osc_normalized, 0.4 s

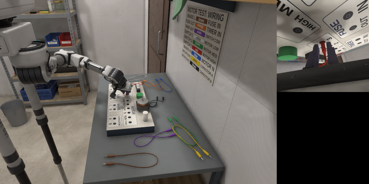R 613 270 70, 22 57 -79, -90 43 5, 20. Base. Camera 583 -718 636, 10 86 -50, 99 -12 -1

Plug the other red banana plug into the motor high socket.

[-0.066, -0.172, 0.238, 0.000, 0.000, 0.000, 0.64, 0.000, 0.000, 0.000]
